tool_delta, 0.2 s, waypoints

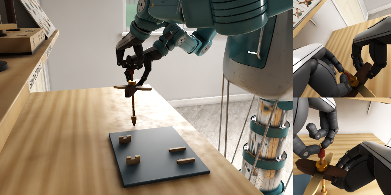R -35 235 855, -17 83 -53, -95 0 32, 19, tips 15 29 124, 23 63 126, 6 63 125. L -50 187 812, 8 99 11, 85 -1 -52, 0, tips 18 -35 106, 19 -56 107, 7 -44 71. Base. Camera 388, 0 33 95, 100 -1 0

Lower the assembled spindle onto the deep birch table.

R501501499500500500485t504526491i498483494m500491496 L499501500499500500499t500496499i501505499m500500500
